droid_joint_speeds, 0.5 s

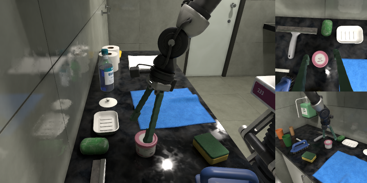R joints -15 43 -11 104 -142 -17 -44, 637 94 89, 32 11 -94, 30 -95 -1, 89. Torso joints 314. Camera 692 536 461, -9 -87 -49, -100 9 2

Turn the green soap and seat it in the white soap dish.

[0.30, 0.17, 0.15, -0.42, 0.01, -0.38, -0.79, 0.00, -0.001]
